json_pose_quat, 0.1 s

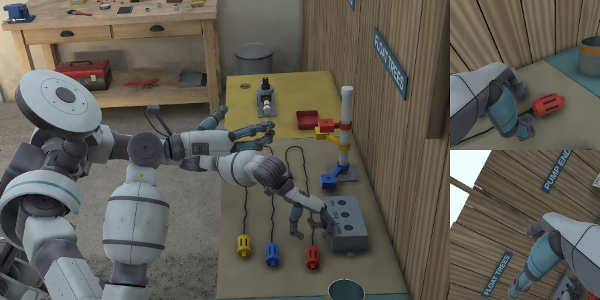R 667 -254 582, 70 72 3, 72 -69 -6, 119, tips 21 -14 152, 30 130 154, 6 130 155. L 873 -102 53, 5 -35 -94, -97 19 -12, 33, tips 23 -21 139, 23 -94 140, 9 -55 93. Base. Camera 598 -1403 1211, 1 85 -53, 100 -6 -7
{"right": {"position": [0.667, -0.254, 0.582], "rotation": [0.298, -0.649, -0.252, -0.653], "gripper": 0.119, "thumb": [0.021, -0.014, 0.152], "index": [0.030, 0.130, 0.154], "middle": [0.006, 0.130, 0.155]}, "left": {"position": [0.873, -0.102, 0.053], "rotation": [0.092, 0.619, -0.764, 0.155], "gripper": 0.033, "thumb": [0.023, -0.021, 0.139], "index": [0.023, -0.094, 0.140], "middle": [0.009, -0.055, 0.093]}, "base": [0.000, 0.000, 0.000]}

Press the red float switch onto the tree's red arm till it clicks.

{"right": {"position": [0.667, -0.255, 0.582]}, "left": {"position": [0.867, -0.123, 0.032], "rotation": [0.091, 0.624, -0.760, 0.155], "gripper": 0.034, "index": [0.023, -0.096, 0.140], "middle": [0.008, -0.055, 0.093]}}
